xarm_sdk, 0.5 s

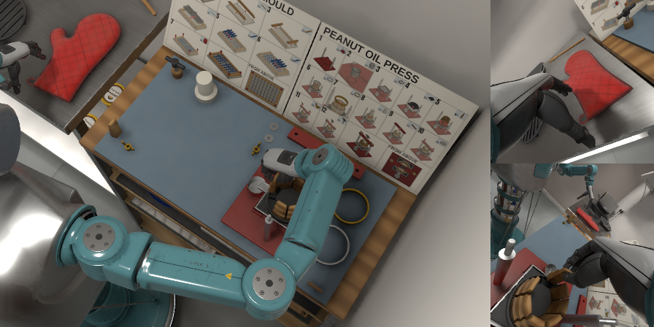R 392 -444 185, 1 3 -100, 19 98 3, 4, tips 15 37 124, 24 55 125, 6 57 125. L 415 281 122, 0 0 -100, -100 0 0, 96, tips 15 12 123, 21 -106 124, 4 -106 125. Base. Camera -57 -578 1387, 35 16 -92, 42 -91 -1
right.set_servo_cartesian([391.6, -443.7, 184.5, 178.4, 0.2, 169.3])
right.set_gripper_position(32)
right.move_thumb(14.7, 37.4, 124.3)
right.move_index(24.4, 55.2, 125.5)
right.move_middle(5.9, 56.7, 125.0)
left.set_servo_cartesian([415.0, 281.3, 121.5, -180.0, 0.0, -90.0])
left.set_gripper_position(850)
left.move_thumb(15.1, 12.0, 123.1)
left.move_index(21.2, -105.7, 124.2)
left.move_middle(4.1, -106.2, 125.3)
base.move(0.0, 0.0, 0.0)

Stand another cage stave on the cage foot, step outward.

right.set_servo_cartesian([391.0, -445.9, 177.6, 178.5, 0.3, 168.0])
right.set_gripper_position(5)
right.move_thumb(15.9, 47.9, 120.9)
right.move_index(23.0, 50.4, 123.8)
right.move_middle(5.6, 52.0, 123.0)
left.set_servo_cartesian([415.0, 281.4, 121.6, -180.0, 0.0, -90.0])
left.move_thumb(15.1, 11.9, 123.1)
left.move_middle(4.1, -106.1, 125.3)
base.move(-0.1, -0.1, 0.0)
